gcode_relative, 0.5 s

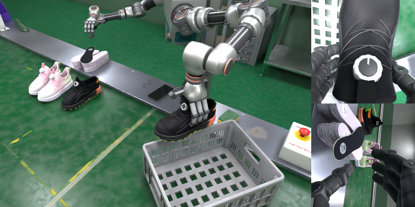R 636 -202 142, 7 95 -31, 2 31 95, 28, tips 0 -23 145, 23 22 147, 0 22 147, -23 22 147. L 136 771 246, 0 -1 -100, 37 -93 1, 72, tips 0 48 145, 23 -43 147, 0 -42 147, -23 -40 146. Camera 312 1411 833, -6 -77 -64, -100 8 0

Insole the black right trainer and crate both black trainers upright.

T1 G91 G1 X-0.2 Y0.3 Z-0.7 A0.0 B0.0 C0.0 S28.3
T2 G91 G1 X-61.5 Y64.4 Z0.2 A0.1 B-0.2 C-3.8 S57.2
